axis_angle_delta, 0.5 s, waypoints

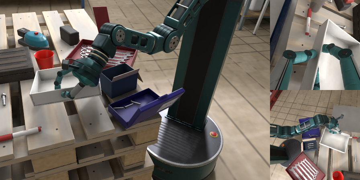R 676 -248 136, 36 -56 -75, -81 -58 5, 15, tips 0 -4 147, 19 11 153, -18 10 153. Camera 1148 228 643, -72 -35 -59, -48 87 7

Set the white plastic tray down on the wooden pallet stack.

position: 1.1 -6.4 -8.2; rotation: -0.97 -0.22 -0.12 9.9; gripper: 1.5; thumb: 0.0 2.2 -1.8; index: -0.7 -0.4 -0.3; middle: 0.3 -0.2 -0.1
